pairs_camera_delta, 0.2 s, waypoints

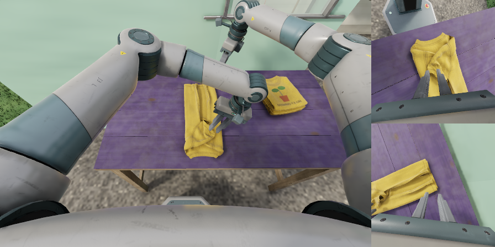R 167 -269 784, -21 52 83, 48 -68 55, 30. L 127 22 688, -31 50 81, -93 -33 -15, 22. Base. Head 0 58. Camera 651, 0 -53 -85

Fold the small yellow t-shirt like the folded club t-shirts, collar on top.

R: position x=+0 y=+0 z=+0 rotation rx=+0.0 ry=+0.1 rz=+0.0 | L: position x=-8 y=-13 z=-18 rotation rx=-0.6 ry=+5.3 rz=-0.9 | base forward=+0 left=+0 turn_left=+0.0
